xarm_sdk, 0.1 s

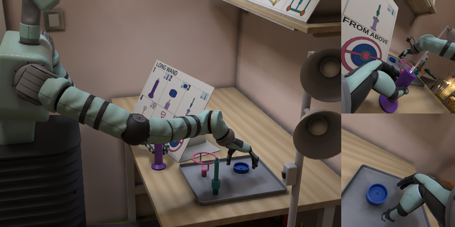R 714 -256 792, 11 18 -98, 90 -42 2, 72, tips 12 -3 104, 18 82 106, 3 82 105. L 457 -118 804, 0 -99 -17, -100 0 0, 23, tips 13 -21 104, 18 -56 105, 2 -56 105. Base. Camera 155 -1522 1555, 22 89 -39, 97 -24 0
right.set_servo_cartesian([714.5, -256.0, 792.3, 178.8, -12.0, 65.1])
right.set_gripper_position(761)
right.move_thumb(12.5, -3.1, 104.3)
right.move_index(17.5, 81.8, 105.7)
right.move_middle(3.3, 81.7, 105.0)
left.set_servo_cartesian([456.9, -117.5, 804.2, -178.4, -80.1, -91.8])
left.set_gripper_position(238)
left.move_thumb(13.1, -20.7, 104.5)
left.move_index(17.8, -55.5, 105.1)
left.move_middle(2.4, -56.2, 105.0)
base.move(0.0, 0.0, 0.0)

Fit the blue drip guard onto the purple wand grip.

right.set_servo_cartesian([716.9, -252.5, 788.0, 178.8, -11.9, 65.1])
right.set_gripper_position(760)
right.move_thumb(12.6, -2.9, 104.4)
left.set_servo_cartesian([457.0, -117.1, 800.7, -179.9, -79.9, -90.3])
left.set_gripper_position(84)
left.move_thumb(18.7, -64.7, 79.0)
left.move_index(16.4, -24.8, 89.3)
left.move_middle(3.8, -38.5, 97.3)
base.move(-0.1, -0.2, 0.0)
